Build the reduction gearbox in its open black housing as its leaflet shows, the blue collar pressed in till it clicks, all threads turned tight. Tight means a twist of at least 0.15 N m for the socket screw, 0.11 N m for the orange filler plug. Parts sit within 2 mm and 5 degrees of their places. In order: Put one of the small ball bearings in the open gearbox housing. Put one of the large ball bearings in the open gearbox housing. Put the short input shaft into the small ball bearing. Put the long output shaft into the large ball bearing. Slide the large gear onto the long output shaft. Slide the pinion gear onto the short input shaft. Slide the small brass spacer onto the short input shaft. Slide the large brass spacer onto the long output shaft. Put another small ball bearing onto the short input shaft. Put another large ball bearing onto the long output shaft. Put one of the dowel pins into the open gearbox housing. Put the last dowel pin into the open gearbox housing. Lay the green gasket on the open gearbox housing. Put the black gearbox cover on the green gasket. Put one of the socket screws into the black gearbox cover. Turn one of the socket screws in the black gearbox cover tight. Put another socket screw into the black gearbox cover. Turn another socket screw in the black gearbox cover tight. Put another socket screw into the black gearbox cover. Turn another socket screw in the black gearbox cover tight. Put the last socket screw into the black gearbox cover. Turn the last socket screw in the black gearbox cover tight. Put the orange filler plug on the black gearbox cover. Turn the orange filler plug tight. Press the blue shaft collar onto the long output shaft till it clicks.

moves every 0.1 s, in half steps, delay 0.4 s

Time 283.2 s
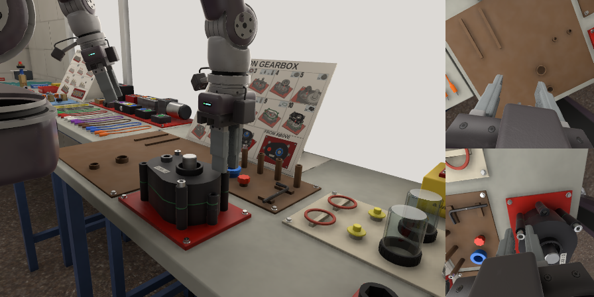C517 R506552382500600500452500412021e477433362 L433534460529595504512500401057e390424424

R499498498500384500500
R499498498500382500500
R499498498500382500500
R499498498500384500500
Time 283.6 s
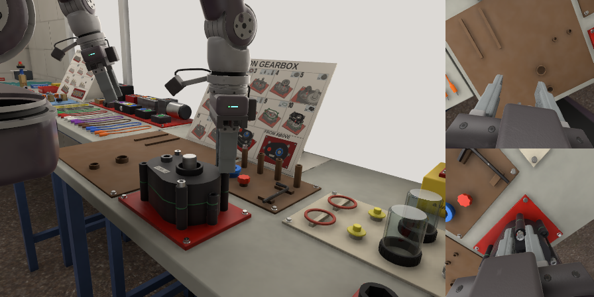C517 R506552382499600500538500407021e477433362 L433534460529595504512500401057e390424424

R497500500500386500500
R497500500500384500500
R499498498503384500500
R499498498503384500500
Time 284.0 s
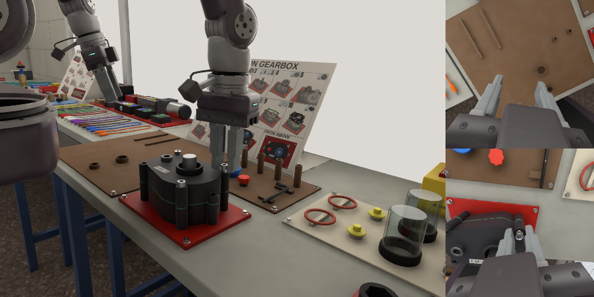C517 R506552382499600500596501472021e477433362 L433534460529595504512500401057e390424424

R499498498502382499500
R499498498502382499500
R499498498500384500500
R499498498500384500500
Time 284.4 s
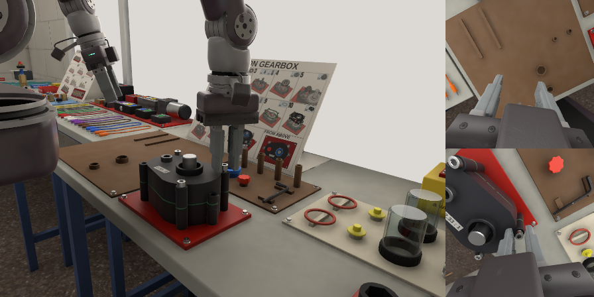C517 R506552382499600500582501557021e477433362 L433534460529595504512500401057e390424424

R497498500502390499500
R496498498502432499500
hold
R499498498500498500500
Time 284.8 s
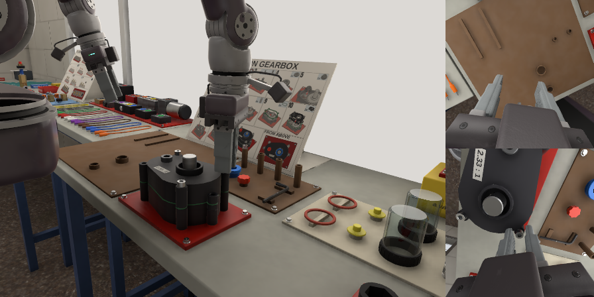C517 R506552382499600500507500600021e477434362 L433534460529595504512500401057e390424424

hold
R500500500500508500479
R499500498500550500500
R499498498500594500500
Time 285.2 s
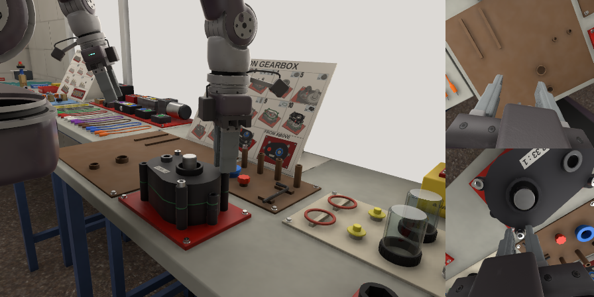C517 R505552381499600500466499594021e477433362 L433534460529595504512500401057e390424424

R499498498500614500500
R499498498499618498500
R499498498497618500500
R500498500498618501500
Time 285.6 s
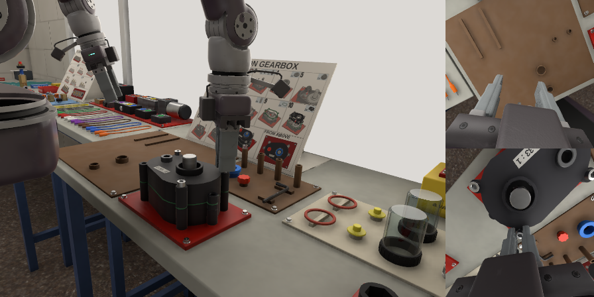C517 R506552382499600500492500600012e477433362 L433534460529595504512500401057e390424424

R498498501500618500500
R500498500500618500500
R500498500500616500500
R501498502500616500500
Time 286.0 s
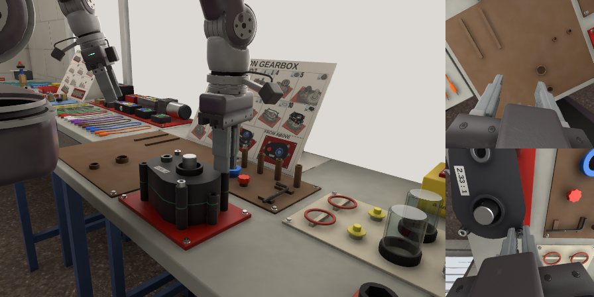C517 R505552381499600500572501569012e477433362 L433534460529595504512500401057e390424424

R501498502500616500500
R501498502500618500500
R503498500500618500500
R503498500499616498500
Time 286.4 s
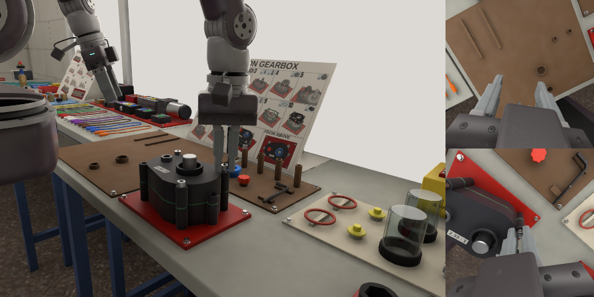C517 R505552381499600500599501486012e477433362 L433534460529595504512500401057e390424424

R503500500499616498500
R504500499499618498500
R504500499500618500500
R504500499500616497500
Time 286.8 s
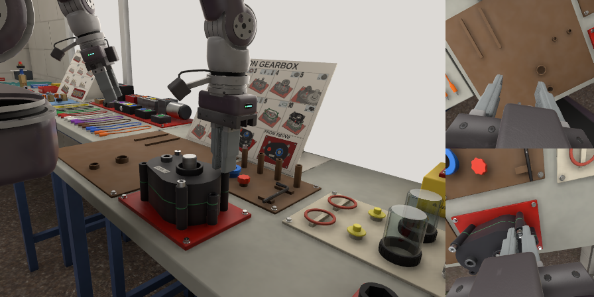C517 R505552381498600500551501414012e477434362 L433534460530595504512500401057e390424424

R503500498499616498500
R503500498499616498500
R503500498499618498500
R502500496499618498500
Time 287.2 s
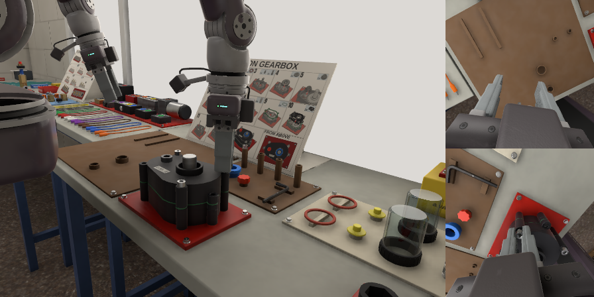C517 R505552382498600500464499407012e477434362 L433534460530595504512500401057e390424424

R502500496500616500500
R502500496500616500500
R502500496499618498500
R500500497497610500500
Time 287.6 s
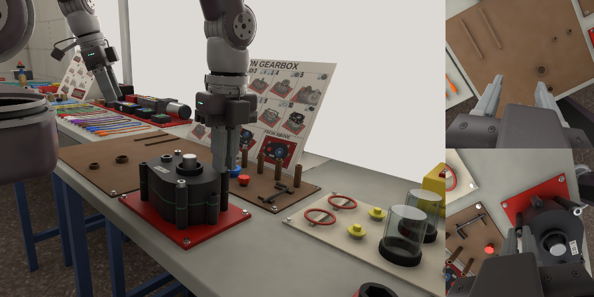C517 R505552382499600500405499470012e477434362 L433534460530595504512500401057e390424424

R500500497498568501500
R500500497500522500500
hold
hold
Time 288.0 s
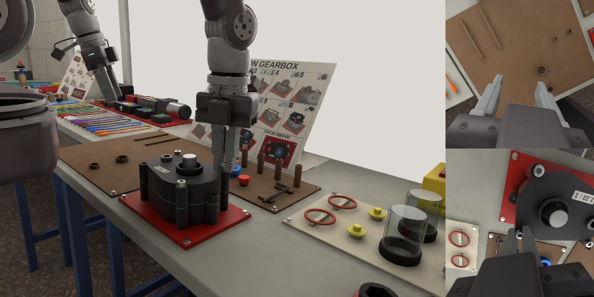C517 R505552382499600501416499555012e478434362 L433534460529595504512500401057e390424424

R500500497500450500510
R500500497502400499509
R498498497502384499500
R498498497502384499500
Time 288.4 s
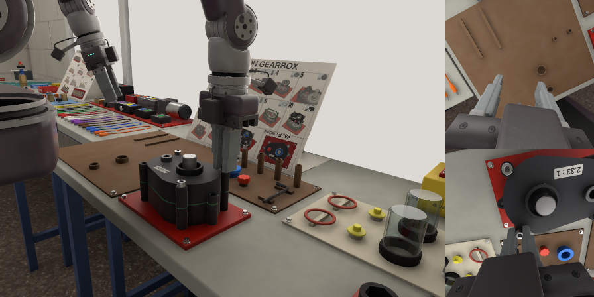C517 R505552382499600500429499570012e478434362 L433534460529595504512500401057e390424424

R499498498500384500500
R497498500500382500500
R497498500502382499500
R499498498502384499500
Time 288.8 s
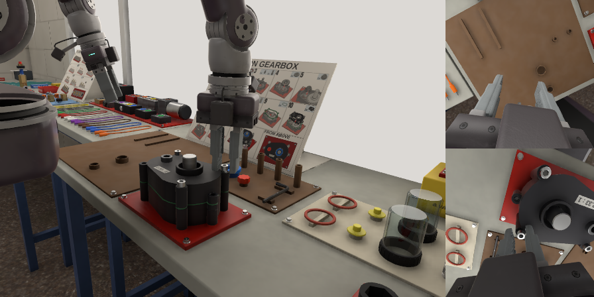C517 R506552381499600500400499507021e477434362 L433534460529596504512500401057e390424424

R499498498500384500500
R499498498500382500500
R499500498500382500500
R499500498500384500500
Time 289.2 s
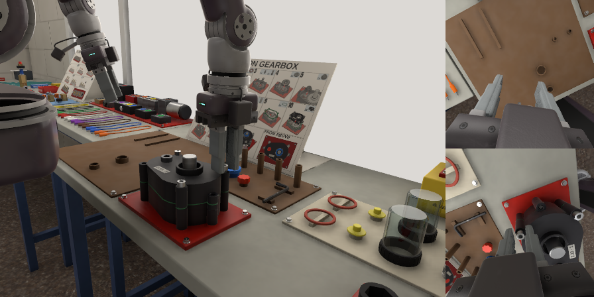C517 R505552381499600500432500426021e477434362 L433534460529595504512500401057e390424424

R497498500501384502500
R497498500501382502500
R499498498502382499500
R499498498502382499500
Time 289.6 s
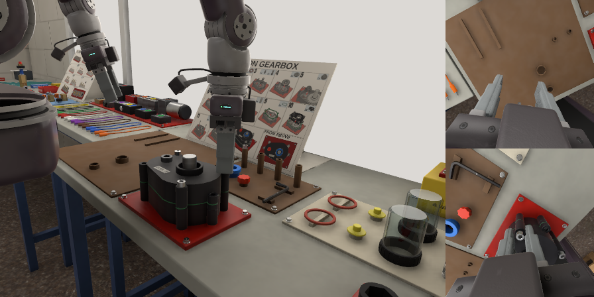C517 R506552381499600500515500401021e477434362 L433534460529595504512500401057e390424424

R499498498500382500500
R499498498500382500500
R499498498502382499500
R499498498502382499500
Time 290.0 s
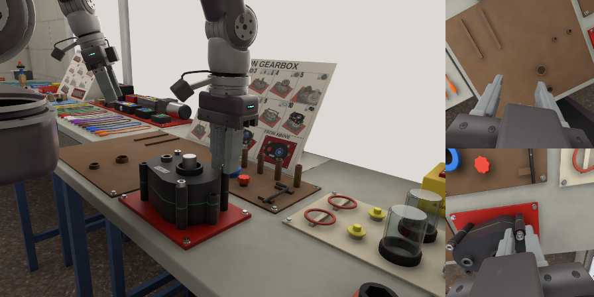C517 R506552381499600500587501450021e477434362 L433534460529595504512500401057e390424424

R499498498500382500500
R497500500500384500500
R497500500502384499500
R499498498502384499500
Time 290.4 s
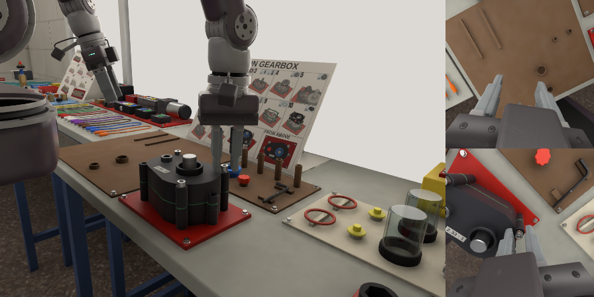C517 R506552381499600500593501538021e477434362 L433534460529595504512500401057e390424424

R499498498500382500500
R499498498500390500500
R499498498502432499500
hold
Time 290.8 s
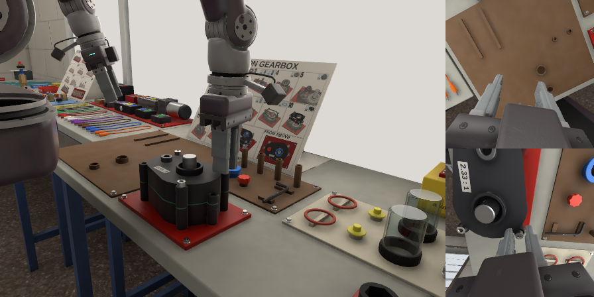C517 R506552382499600500529500596021e477434362 L433534460529595504512500401057e390424424

R499498498500498500500
hold
hold
R497500500500550500479
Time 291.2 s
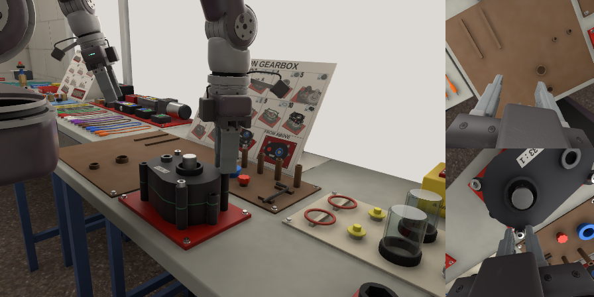C517 R506552382499600500466500594021e477434362 L433534460529595504512500401057e390424424

R497500500500600500500
R498498497500616500500
R497498500500618500500
R497498500498616501500
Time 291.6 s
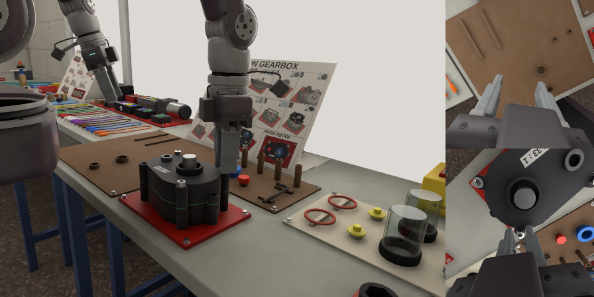C517 R506552382499600500471500596020e477434362 L433534460529595504512500401057e390424424

R497498500498616501500
R498498501500618500500
R498498501500618500500
R500498503500616500500
